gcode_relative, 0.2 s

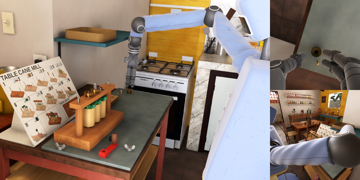R 803 -364 79, 5 2 -100, -50 86 0, 41, tips 0 -34 176, 15 29 177, -15 29 177. Base. Camera -29 1018 573, 47 -82 -32, -85 -52 6

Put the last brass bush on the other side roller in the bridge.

G91 G1 X-0.2 Y0.5 Z-11.3 A0.0 B0.0 C0.0 S45.3
M100 (thumb) 0.0 -4.2 1.7
M100 (index) 0.0 5.6 1.1
M100 (middle) 0.0 4.3 1.2
